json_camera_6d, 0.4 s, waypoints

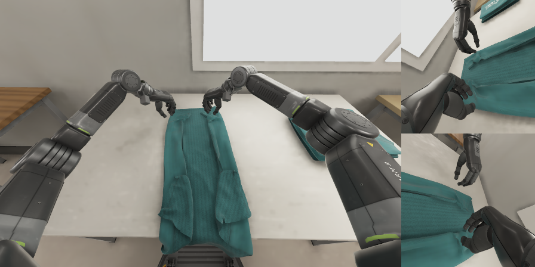R 51 -104 655, 0 62 78, -88 -37 30, 16, tips 15 31 124, 21 62 125, 4 63 125, -13 63 122, -28 65 109. L -152 -91 645, 1 63 78, -82 44 -35, 16, tips 15 -31 125, 21 -62 125, 4 -62 125, -12 -63 122, -28 -65 109. Base. Head 0 42. Camera 1309, 0 -66 -75
{"right": {"position": [0.051, -0.104, 0.655], "rotation": [-0.479, 0.688, -0.546, -0.878, -0.373, 0.300], "gripper": 0.016, "thumb": [0.015, 0.031, 0.124], "index": [0.021, 0.062, 0.125], "middle": [0.004, 0.063, 0.125], "ring": [-0.013, 0.063, 0.122], "little": [-0.028, 0.065, 0.109]}, "left": {"position": [-0.152, -0.091, 0.645], "rotation": [0.566, 0.638, -0.522, -0.825, 0.444, -0.350], "gripper": 0.016, "thumb": [0.015, -0.031, 0.125], "index": [0.021, -0.062, 0.125], "middle": [0.004, -0.062, 0.125], "ring": [-0.012, -0.063, 0.122], "little": [-0.028, -0.065, 0.109]}, "base": [0.000, 0.000, 0.000], "head": [-0.002, 0.734]}

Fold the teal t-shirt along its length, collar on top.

{"right": {"position": [0.051, -0.104, 0.654], "rotation": [-0.479, 0.688, -0.545, -0.878, -0.373, 0.299], "gripper": 0.016, "thumb": [0.015, 0.031, 0.124], "index": [0.021, 0.062, 0.125], "middle": [0.004, 0.063, 0.125], "ring": [-0.013, 0.063, 0.122], "little": [-0.027, 0.065, 0.109]}, "left": {"position": [-0.152, -0.091, 0.645], "rotation": [0.566, 0.638, -0.521, -0.824, 0.445, -0.350], "gripper": 0.017, "thumb": [0.015, -0.031, 0.125], "index": [0.021, -0.063, 0.125], "middle": [0.004, -0.062, 0.125], "ring": [-0.012, -0.063, 0.122], "little": [-0.027, -0.064, 0.109]}, "base": [0.041, 0.000, 0.000], "head": [-0.001, 0.733]}
